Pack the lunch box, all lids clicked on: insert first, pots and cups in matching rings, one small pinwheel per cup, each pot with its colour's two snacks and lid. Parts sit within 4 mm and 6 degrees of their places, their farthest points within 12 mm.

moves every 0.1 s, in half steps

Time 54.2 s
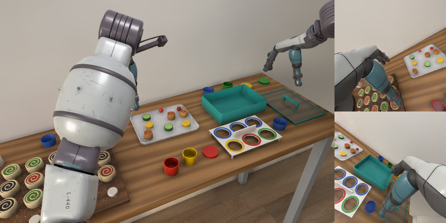C535 R602614461501600499453501588119t521486652i530630654m506630655e719608442 L464600414500600500547500412119t522514652i530370654m506370654e453612300

hold
R507506509 L514506503500504500500t500497501i500503501m500504500
R519514524 L535514509500508500500t500493501i500507501m500507500
R536524547 L559524513500522500500t500490501i500510501m500510500
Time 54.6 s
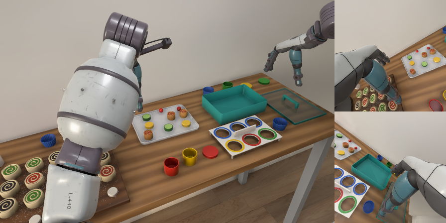C535 R605616464501600499453501588119t521486652i530630654m506630655e721609441 L469602415500600500543500410113t522509653i530376655m506375654e453612301

R552536566 L572528518500540500500t500489500i500510500m500511500
R563544578 L572528518500552500500t500490500i500510500m500511500
R567546584 L565526515499558497500t500490500i500510500m500511500e500518511
R566546586502500501500 L561524514499558497500t500489500i500511500m500511500
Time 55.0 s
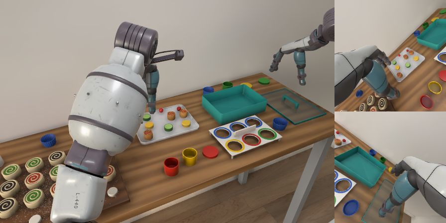C535 R618625481500600499453501588119t521486652i530630654m506630655e732616435 L483608418499600500506500400086t522496653i530389655m506389654e453616303

R566546586e549516465 L559526513501558498500t500489500i500511500m500511500
R568548587 L559524513501558498500t500488500i500510500m500511500
R568548587 L559524513499558497500t500489500i500510500m500511500
R565550584 L560526516499558497500t500490500i500511500m500511500
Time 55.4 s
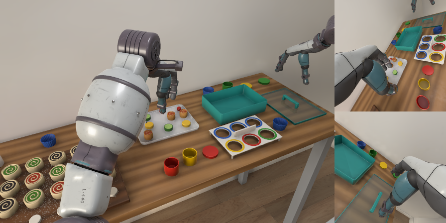C535 R630634497500600499453501588119t521486652i530630654m506630655e741620429 L494612421499600500469500405062t522483653i530401655m506401655e453620309

R561546578 L560526516499556497500t500491500i500511500m500511500
R549538563 L558524515501556498500t500491500i500511500m500511500
R534528542 L559524513500558500500t500491500i500506500m500511500
R517518523 L559524513498558499500t500491500i500506500m500505500e518516562
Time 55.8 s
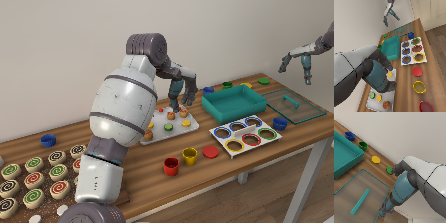C535 R641642511500600499453501588119t521486652i530630654m506630655e744622426 L509618424499600501429500430035t522471653i530414655m506417655e456626319

R507508509e507498494 L559526513498556499500t500501500i500502500m500501500e521514565
L558524515498556499500t500494498i500509498m500503499e523516564
R498496499502500501500 L559522513501556498500t500499500i500503500m500502500
L559524513500556500500t500496500
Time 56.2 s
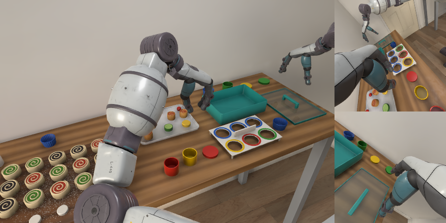C535 R642643512500600500453500588119t521486652i530630654m506630655e745622425 L521623427500600501407500464027t522467653i530420654m506419654e461629333

L561524514498558499500t500500501i500499500
L560524516498558499500t501489498i500507498m500504499
L560524516498556499500t500499500i500499500m499500500e543512573
L559524513499556502500m500499500e535484560
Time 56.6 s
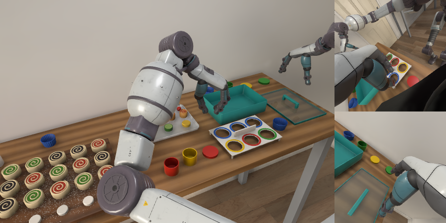C535 R641643512500600500453500588119t521486652i530630654m506630655e745622425 L534628430500600500400500506021t522462652i530422654m506420654e469633349

L560524511499556502500t499504501e533468555
L560522511500556500500e530454547
L559524513500556500500e533448548
L558524515500556500500e539446551
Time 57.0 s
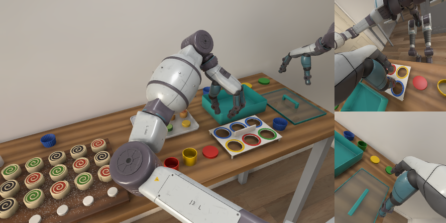C535 R641643512500600500453500588119t521486652i530630654m506630655e745622425 L546633433500600501411500546026t522465653i530419655m506419654e476624359

L561524514500556500500e545440553
L559526513500556500500e546432549
L557526513500556500500e550438548
L561532514500556500500e559450554
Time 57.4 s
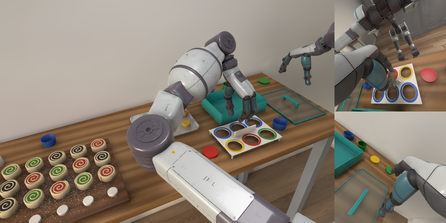C535 R642643512500600500453500588119t521486652i530630654m506630655e745622425 L557638435500600500434500575026t522465653i530419655m506419654e486612370

L567540516500554500500e562454551
L557546513500540500500e552474543
L540544508502522501500e534498530
L520534503502510501500e513510511
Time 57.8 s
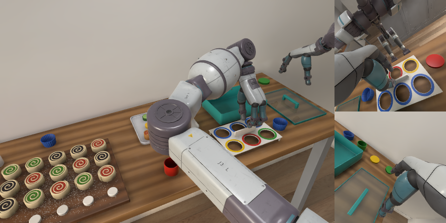C535 R642643512500600500453500588119t521486652i530630654m506630655e745622425 L570648438500600500460500592026t522465653i530419655m506419654e497606379

hold
hold
L500500500
R502500501
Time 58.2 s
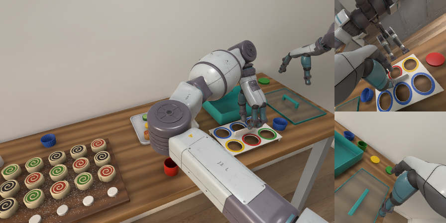C535 R641643512500600500453500588119t521486652i530630654m506630655e745622425 L570649438500600500460500592026t522465653i530419655m506419654e497607379

hold
L500502500t500498500i500502500m500502500
L496516500t500495500i500505500m500505500
L495528502t500495500i500505500
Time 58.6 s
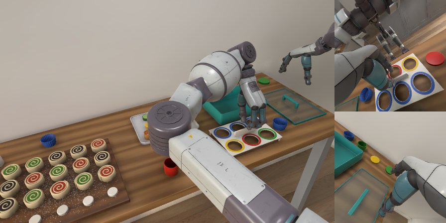C535 R642643512500600500453500588119t521486652i530630654m506630655e745622425 L570651439500600500460500592020t522462653i530422655m506422654e497608379

L495532502t500495500i500505500m500505500
L497528501t500496500i500505500m500505500
L500522500t500496500i500505500m500505500
L500516500t500496500i500506500m500505500
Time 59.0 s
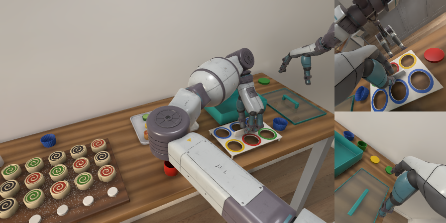C535 R642643512500600500453500588119t521486652i530630654m506630655e745622425 L569657439500600500460500592009t522457653i530428655m506428655e496612379

Lt499496500i500506500m500505500
L500504500t499496500i500506500m500505500
Lt500498500i500505500m500505500
Lt501495498i500504498m500501499
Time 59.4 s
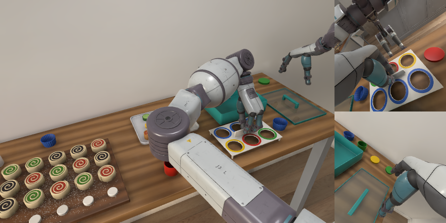C535 R642643512500600500453500588119t521486652i530630654m506630655e745622425 L569657439500600500460500592003t521456654i530433656m506432655e496612379

Lt502485495i500509496m500503498
Lt502477491i499513494m500505496
Lt502477491i499515493m500507496
Li499515494
L500494500t503478492e499490497
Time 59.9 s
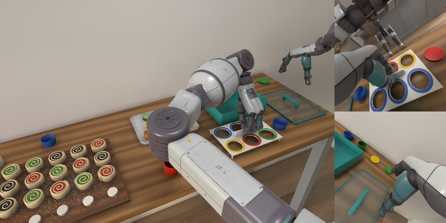C535 R642643512500600500453500588119t521486652i530630654m506630655e745622425 L569657439500600500460500592000t521453653i529433654m505432654e496612379

L500478500e502484501
L501456503500498500500m501507497e506474502
L502434507500494500500e506468500
L500424513500484500500e505462498
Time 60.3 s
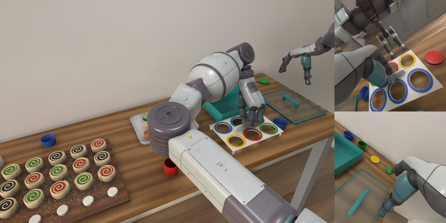C535 R642643512500600500453500588119t521486652i530630654m506630655e745622425 L569649440500600500458500591000t521453653i529433655m506432654e497607379

L500442517500466500500e496470492
L500462523500450500500e487476484
L499478527500444500500e480486480
L496482528500442500500e478488479
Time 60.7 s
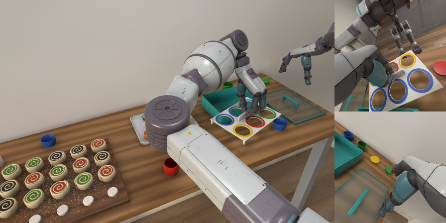C535 R642643512500600500453500588119t521486652i530630654m506630655e745622425 L569639444499600500432500574000t521453653i529433655m506432654e495602377

L498488529501442498500e476492478
L500488530501442498500e472486473
L500492530501440498500e472486471
L500496530500440500500
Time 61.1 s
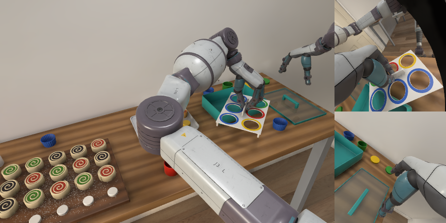C535 R642643512500600500453500588119t521486652i530630654m506630655e745622425 L569637450500600499408500539000t521453653i529433655m506432654e491599372

L497496531502442501500
L499498532503442499500e476484472
L499498532503442499500e476480468
L499498532503442499500e479474469
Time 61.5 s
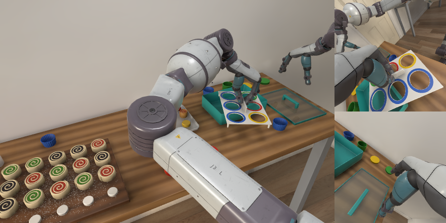C535 R642643512500600500453500588119t521486652i530630654m506630655e745622425 L569636457500600499400500497000t521453653i529433655m506432654e486595367

L499500532503442499500e481474470
L499498532503442499500e487464472
L500502530502442501500e494460476
L499500532502442501500e500450477
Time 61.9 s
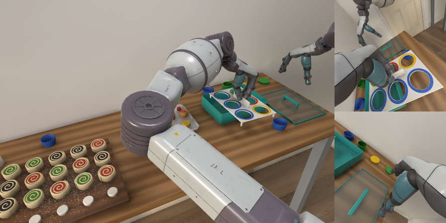C535 R641643512500600500453500588119t521486652i530630654m506630655e745622425 L569636464500600499410499456000t521453653i529433655m506432654e484588362

L499502532502442501500e506446479
L499502532502442501500e515438482
L499500532502442501500e523432485
L500500530502442501500e524444492
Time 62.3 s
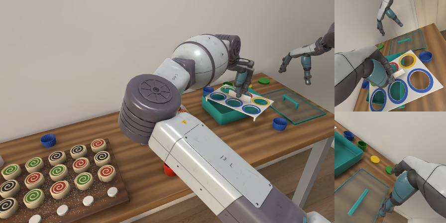C535 R642643512500600500453500588119t521486652i530630654m506630655e745622425 L569636471500600498436499423000t521453653i529433655m506432654e488576359

L500502530502442501500e519474505
L499506532502442501500e517488511
L498504533502442501500e523492519
L501502532501442503500e526498527
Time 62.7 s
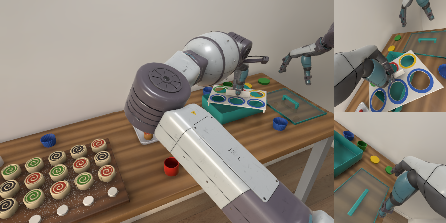C535 R642643512500600500453500588119t521486652i530630654m506630655e745622425 L569636476501600499468499405000t521453653i529433655m506432654e492572361

L502504530501440503500e533498531
L501504532501440503500e546482532
L500506534501442503500e548492539
L502508535501446503500e545508544
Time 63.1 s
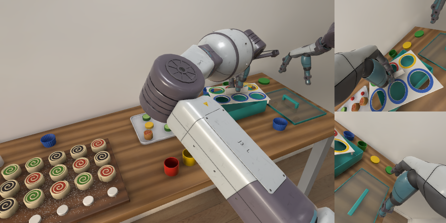C535 R642643512500600500453500588119t521486652i530630654m506630655e745622425 L569637484501600499516499401000t521453653i529433655m506432654e500570368

L500520534501456503500e536530547
L500524530501470503500e524536539
L499518519501484503500e514526524
hold
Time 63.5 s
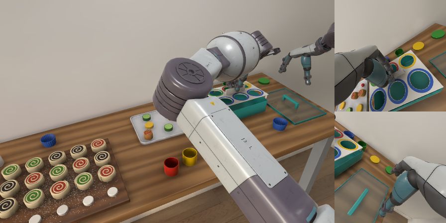C535 R642643512500600500453500588119t521486652i530630654m506630655e745622425 L569641490501600499539499408000t521453653i529433655m506432654e506577376

hold
hold
hold
hold
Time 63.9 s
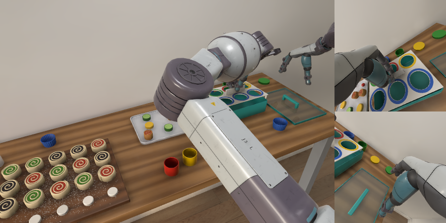C535 R642643512500600500453500588119t521486652i530630654m506630655e745622425 L569641490500600500539500408000t521453653i529433655m506432654e506577376

hold
L500500500
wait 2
L500502500t502479492i500516493
L498510499506500502500
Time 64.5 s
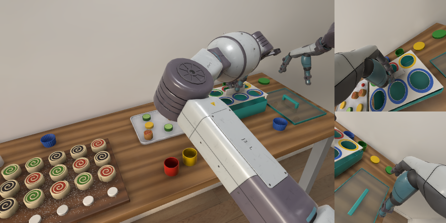C535 R642643512500600500453500588119t521486652i530630654m506630655e745622425 L569641490500600500539500408000t521453653i529433655m506432654e506577376

L498520499510500502500
L498522499508500501500
L501520498
L500512500
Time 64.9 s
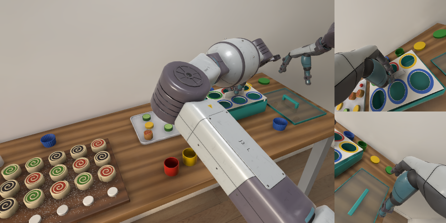C535 R641643512500600500453500588119t521486652i530630654m506630655e745622425 L568645490499600505539505408000t521453653i530433654m506432654e504578375

L502504501
hold
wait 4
L500498500
hold
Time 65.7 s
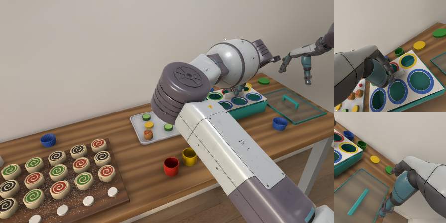C535 R642643512500600500453500588119t521486652i530630654m506630655e745622425 L569646490499600505539505408000t521453653i530433654m506432654e504579376

hold
hold
L500500500499498502500
L500500500499496502500
hold
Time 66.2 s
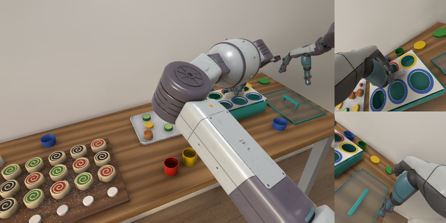C535 R642643512500600500453500588119t521486652i530630654m506630655e745622425 L569646490498600504540505409000t521453653i530433654m506432654e505578376

L498500499499498502500
hold
hold
L500498500
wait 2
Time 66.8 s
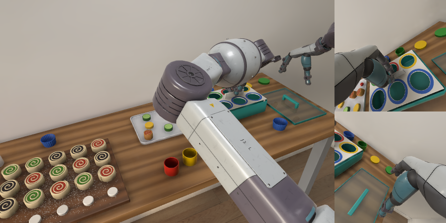C535 R642643512500600500453500588119t521486652i530630654m506630655e745622425 L568646490498600504541505409000t521453653i530433654m506432654e505578376

L500504500
L502508501
L502512501
L501512498e500500500
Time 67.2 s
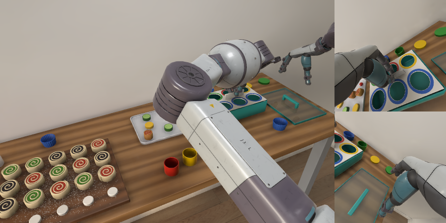C535 R642643512500600500453500588119t521486652i530630654m506630655e745622425 L569647490498600504541505409000t521453653i530433654m506432654e505579377

L501512498
L500510500
L500512500
L500512500503500499500
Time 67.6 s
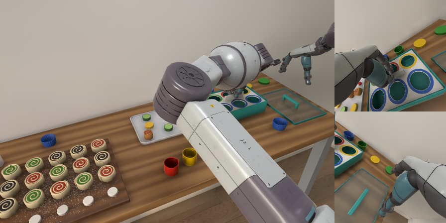C535 R642643512500600500453500588119t521486652i530630654m506630655e745622425 L569649490498600504541505409000t521453653i530433654m506432654e505580377

L500512500
L500512500500500500500
L500510500
L500510500
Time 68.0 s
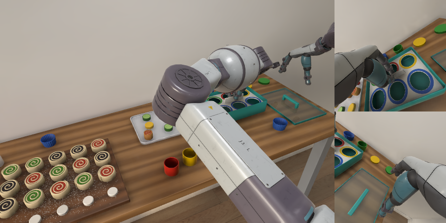C535 R642643512500600500453500588119t521486652i530630654m506630655e745622425 L569652490498600505541505409000t521453653i530433654m506432654e505581377

L500508500
L500508500
L501506498
L501508498t503479492
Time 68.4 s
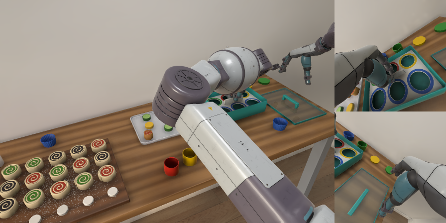C535 R642643512500600500453500588119t521486652i530630654m506630655e745622425 L569654490498600505541505409000t521453653i530433654m506432654e504582377

L500508500e502498501
L499508502
L500504500
hold
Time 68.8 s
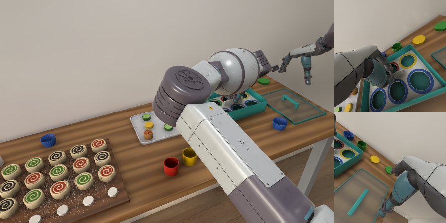C535 R642643512500600500453500588119t521486652i530630654m506630655e745622425 L569655490498600505541505409000t521453653i530433654m506432654e505582378

hold
L500500500t503481493i499514494
L500502500t501491498i500506498m500503499
L500504500t500501500i501500500m500499500
Li500499500
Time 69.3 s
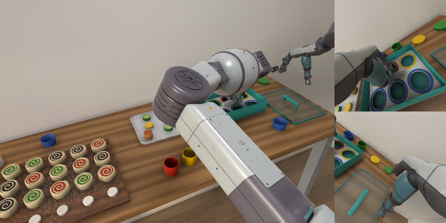C535 R642643512500600500453500588119t521486652i530630654m506630655e745622425 L569656490498600505541505409002t521454653i530432655m506431655e505582378

L500502500
L500502500t500500499i500499500m500499500
Lt500501500i500498500m500498500
L500500500t500506500i500493500m500493500
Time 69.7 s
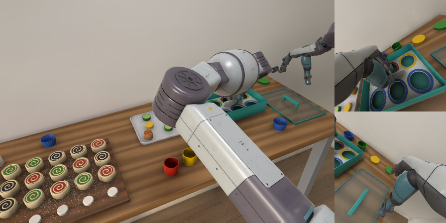C535 R642643512500600500453500588119t521486652i530630654m506630655e745622425 L569656490498600505541505409006t521456653i530430655m506429655e505583378

L500488500t500509500i500491500m500492500
L499472502t500506500
L497450503t500502500e505476493
L495438507e504470489
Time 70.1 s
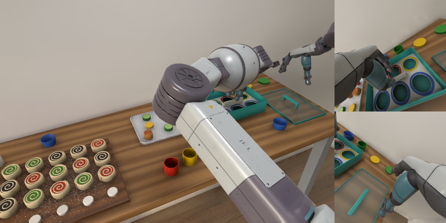C535 R642643512500600500453500588119t521486652i530630654m506630655e745622425 L568649491498600505541505409021t521463653i530422655m506422655e505580377

L490444516e507478494
L484464520e508490501
L487482517
hold
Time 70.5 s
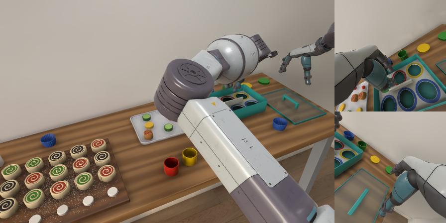C535 R642643512500600500453500588119t521486652i530630654m506630655e745622425 L566642494498600505541505409021t521462653i530422655m506422655e506577376

hold
hold
hold
hold
Lt500501501i500498501m500501499
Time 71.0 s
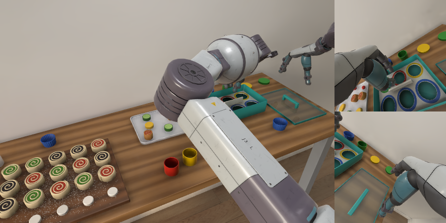C535 R642643512500600500453500588119t521486652i530630654m506630655e745622425 L566642494498600505541505409021t521462653i530422655m506422655e506577376

Lt500512503i499485503m500509493
Lt500530503i496469502m501522472
Lt500539500i494457498m502521454
Lt500538496i493468496m502514454
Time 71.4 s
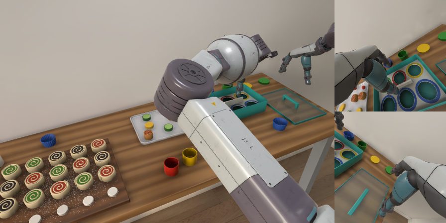C535 R642643512500600500453500588119t521486652i530630654m506630655e745622425 L566642494498600505541505409052t521489656i527391658m507443626e506577376

Lt500525496i497480496m501502473
Li497492497m501500484
Li499495498
hold
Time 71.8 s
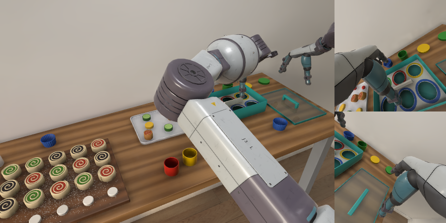C535 R642643512500600500453500588119t521486652i530630654m506630655e745622425 L566642494498600505541505409085t521513652i522371653m508446593e506577376

hold
L499500504500502500500t500498501i499503501
L487500517500510500500t500491501i499511502
L475500533500522500500t500488502i499514502
